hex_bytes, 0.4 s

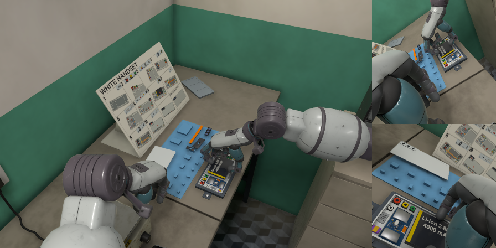R 117 766 661, -5 100 -8, -89 -1 46, 32, tips 23 23 138, 24 94 140, 9 55 80. L -84 632 424, 0 100 0, -45 0 -89, 30, tips 21 -33 153, 30 -83 155, 6 -83 154. Base. Camera 786, 0 66 75, 100 0 0

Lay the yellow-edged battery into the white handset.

8077EE80581081B801DD8800800800800800800800800800800800800800800800BF2800800800800800800800800800800800800
